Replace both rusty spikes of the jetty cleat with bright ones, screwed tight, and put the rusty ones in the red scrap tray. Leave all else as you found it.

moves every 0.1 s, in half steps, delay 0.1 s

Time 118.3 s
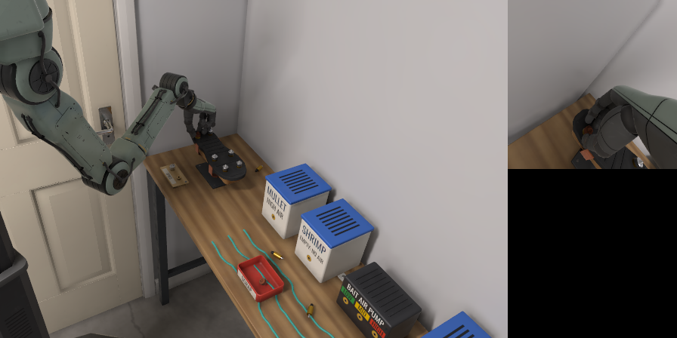C538 R472720580500600501566500575021t520536648i531576650m508577649r487548579e421694482

R500502500498508499500
R500500500500502500500
hold
hold
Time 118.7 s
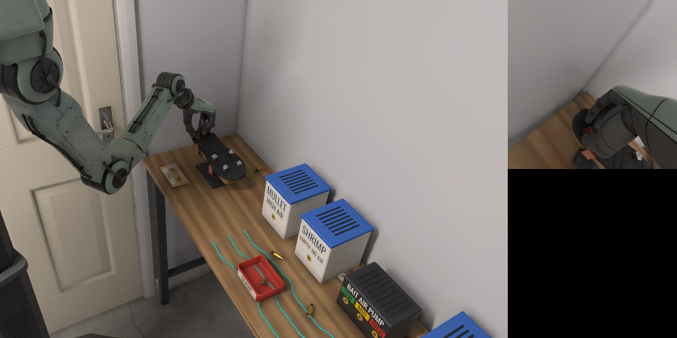C538 R471721580500600500571500571021t520536648i531576650m508577649r487548579e420694483

R500504500
R500508500t499503500i500496500m500497500
R498508499
R498508499i500496501m500497501
Rt500503500i500495500m500496500
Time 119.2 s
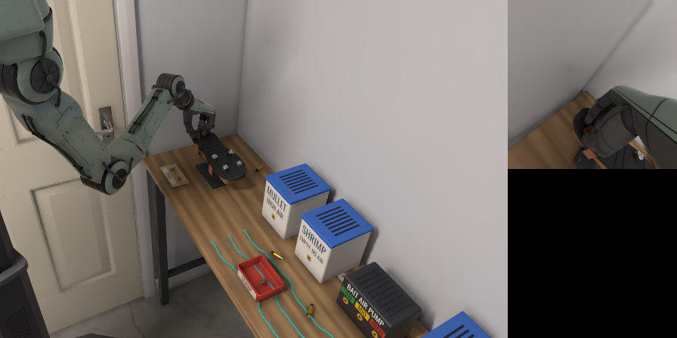C538 R471722580500600500571500571017t520538648i531574650m508575649r487548579e419694482

R500502500500498500500i500495500m500501501
R502502501500496500500t500503500i500493499m500502500
R500502500499494502500t500499500i499498499m500499500
R500502500499482502500t500504499i499497499m500498500r500500499
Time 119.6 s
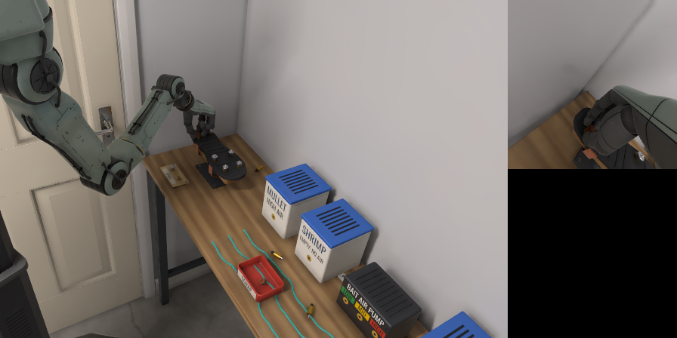C538 R471722580500600500570499572012t520540648i532569650m508572649r487548579e419694482

R500502500500466500500t501509497i498495498m500495499r500500496
R501502498500450500500t501513496i498492497m500495498
R501500498500438500500r500500496
R501500498499434502500m500494498r500500497
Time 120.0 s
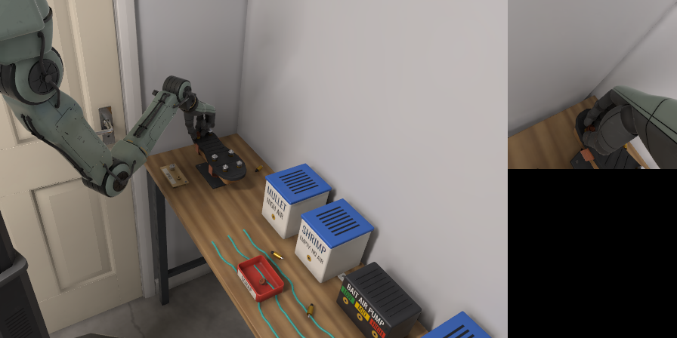C538 R471722580500600500550500587009t520542648i531569650m508571649r487548576e422694480

R502500501499432502500r500500497
R502500501502430501500t500511497r500501497
R501500498502428501500m500495498r500501497
R502500501499426502500
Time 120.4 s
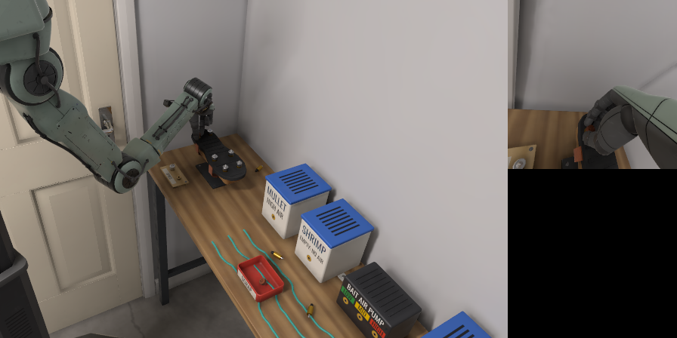C538 R472722580501600500499500600009t521541648i531569650m508570649r487549572e429691483

R502500501499426502500i499493498r500501497
R502500501499424502500
R502500501500424500500
R502500501500426500500t499512496m500496498r500501498
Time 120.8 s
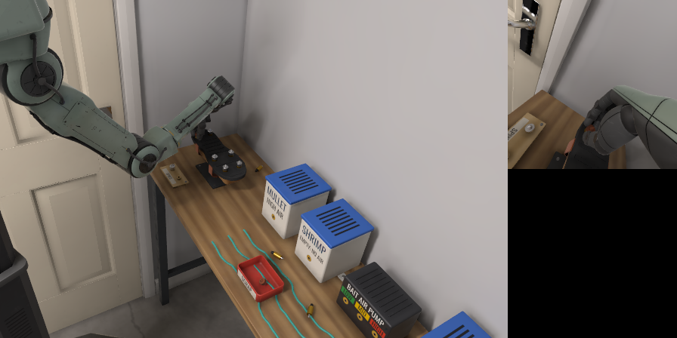C538 R472722580500600500451500587009t521541648i531568650m508570649r487550570e440682492

R502500501499430502500
R500500503499436502500
R499500502500448500500
R499500502498462499500
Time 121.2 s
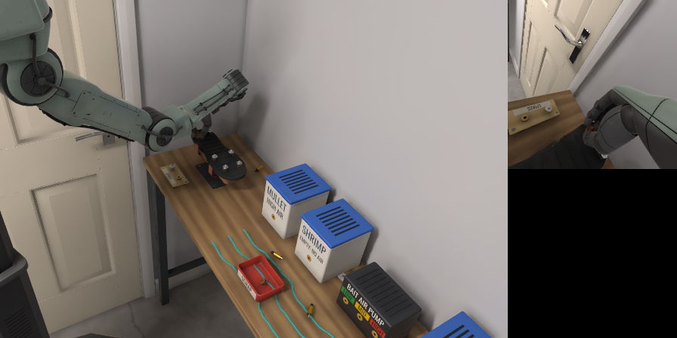C538 R472722580500600500410499543009t521541648i531568650m508570649r487551567e449668504

R499500502498480499500
hold
hold
Rt499508498i499496499m500497499
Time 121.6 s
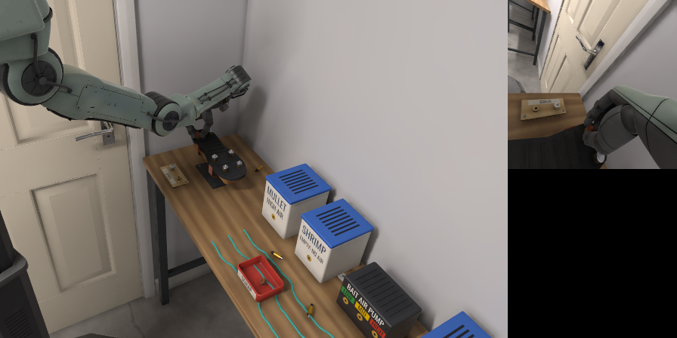C538 R472722580500600500403500526009t521541648i531568650m508570649r487551567e451661509

Rt500502500i500499500m500499500
R499500502500506500500t500499500i500501500m500501500
R499500502500512500500
R500502500500524500500t500500499i500501500m500501500
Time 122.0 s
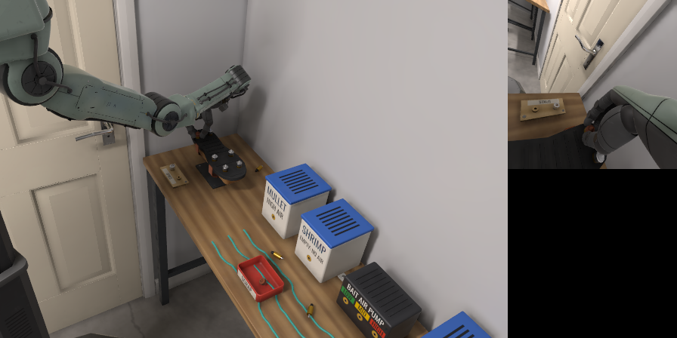C538 R472722580500600500404500528011t521540649i531569650m508571649r487551567e451662509

R500502500500536500500t500500499i500501500m500502500
R500500500500550500500t500497500i500503500m500504500
R501500498500562500500t500497500i500504500
R500500497500570500500
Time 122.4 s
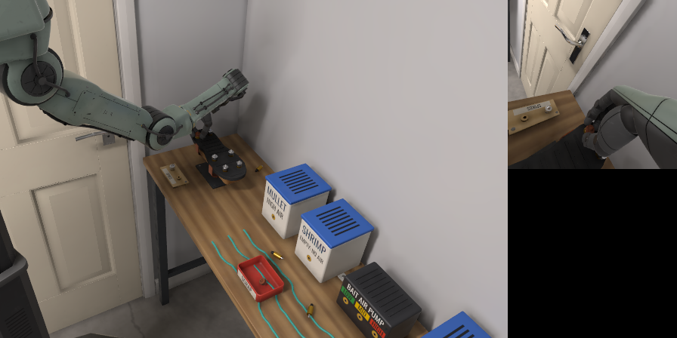C538 R472722581500600500415500552015t521538648i531571650m508573649r487551567e448671502

R497500498501574498500i500503499r500499504
R498500499501574498500t499500500i500503499m500501500r500498507
R497500500500574500500i499503500r500497508
R497498500500574500500t499500501m500501501r500499507
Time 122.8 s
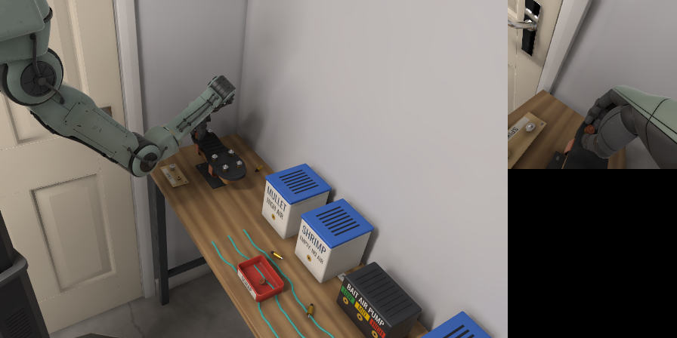C538 R472722580500600500450500586020t520536648i531574650m508575649r487550569e438685490

R498498499500572500500r500500506
R500498500501570498500r500500504
R500498500501570498500
R497498500498568499500
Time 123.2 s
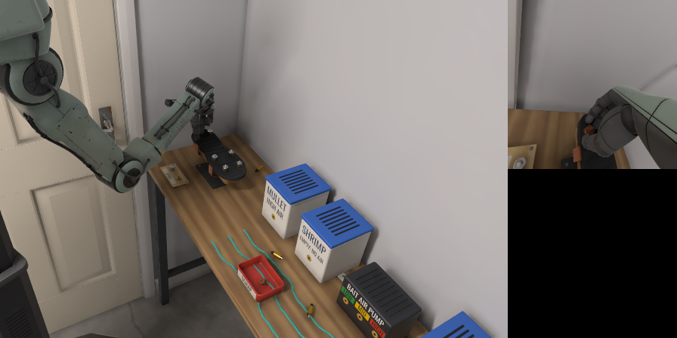C538 R472722580500600500511500599022t520535649i530577650m508576650r487549579e428692482

R497498500498566499500
R499498502498562499500
R499498502498548499500
R499500502500530500500
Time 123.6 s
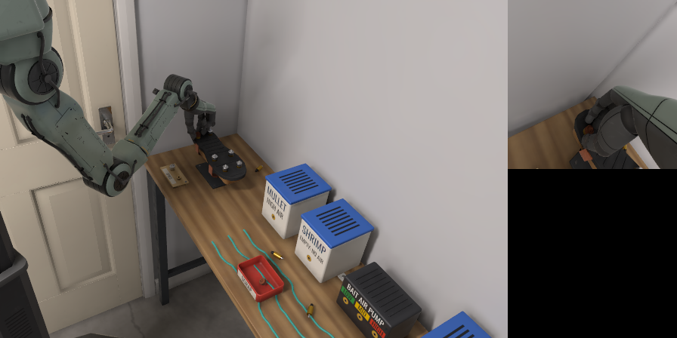C538 R471721580500600500558500581022t520536649i530577650m508576650r487548579e421694481

R500502500500516500500
R500502500498508499500
R500500500
hold
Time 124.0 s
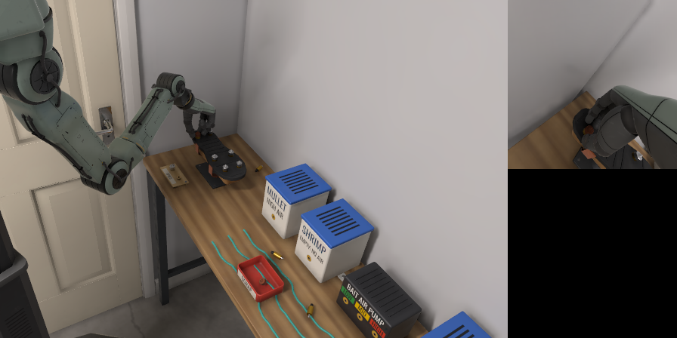C538 R471721580500600500571500571022t520536649i530577650m508576650r487548579e420694482

R500500500500500500500
hold
Rt500504500i500497500m500497500
R500504500t500506500i500495500m500495500
R500508500t500506500i500495500m500494500
R500508500t500506500i500494500m500494500
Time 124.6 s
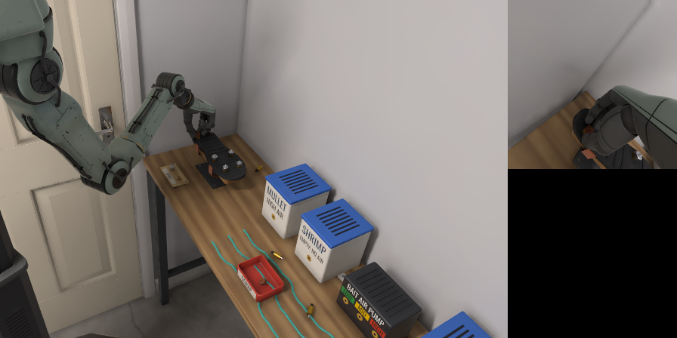C538 R471721580500600500571500571017t520538649i530575650m508574650r487548579e419694482

R500506500500498500500t500500499i500495500m500499500
Rt500500499i500497500
Rt500507498i500498499m500496498
R500502500500498500500t501513497i499496498m500493497r500500497
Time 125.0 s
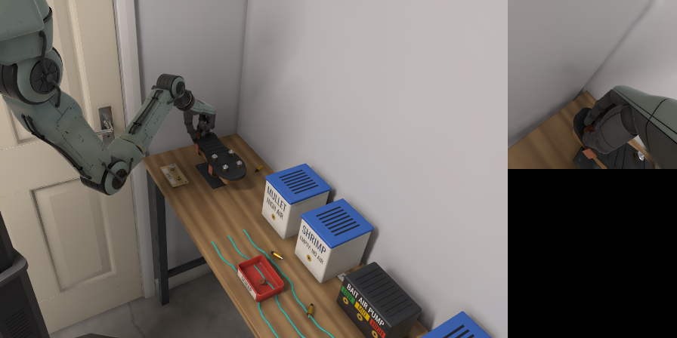C538 R471722580500600500570500571012t520540649i531570651m508572651r487548579e419694482

R500502500500490500500t501517495i499494497m500492496r500500496
R500500500500476500500m499492497
R500500500500460500500r500500496
R502500501500446500500t501513496m499493497
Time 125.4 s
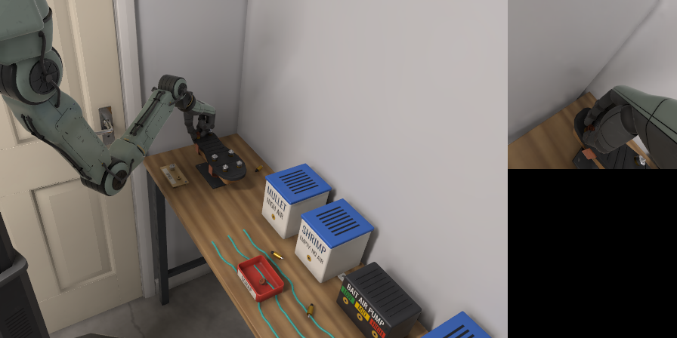C538 R471722580500600500563500577009t520542649i531570650m508571650r487548576e420694481

R503500500500438500500r500500497
R502500501502434501500t501514496m500493497r500501497
R502500501500432503500t500514496r500501497
R502500501499430502500r500501497
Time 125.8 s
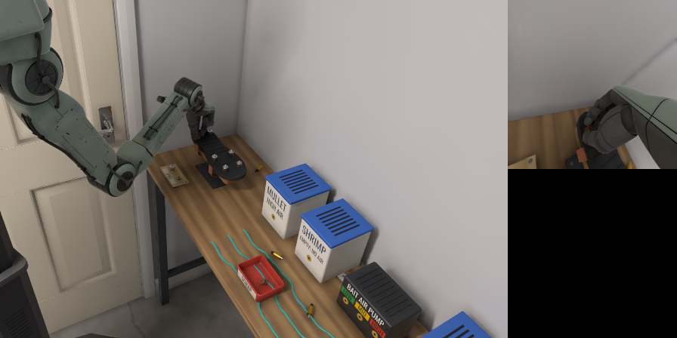C538 R472722580501600500522500597009t520542649i531570649m507570650r487549572e426693481

R502500501500428500500
R502500501500426500500r500501498
R502500501499424502500
R500500503499424502500
